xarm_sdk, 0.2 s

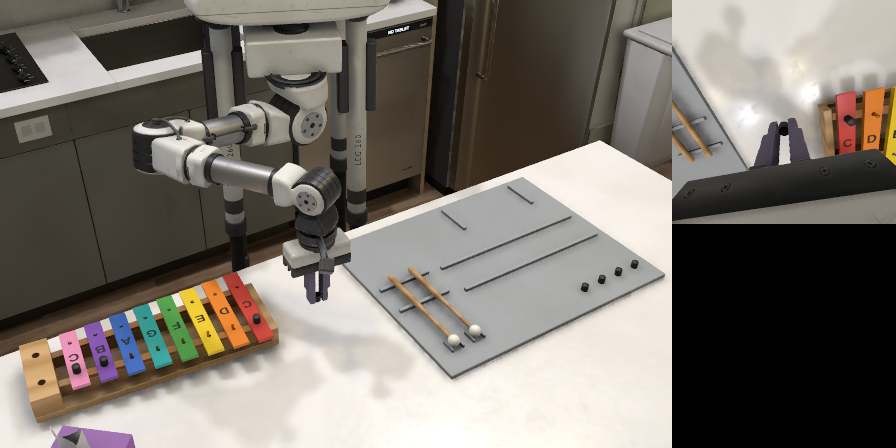R 692 -13 115, 0 -1 -100, 30 -95 1, 13. Base. Camera 1746 -129 1041, -80 11 -59, 14 99 0
arm.set_servo_cartesian([691.9, -13.5, 114.6, 179.3, 0.3, 17.3])
arm.set_gripper_position(101)
base.move(0.0, 0.0, 0.0)

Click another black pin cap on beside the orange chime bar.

arm.set_servo_cartesian([695.6, -71.6, 114.6, 179.1, 0.3, 17.3])
arm.set_gripper_position(1)
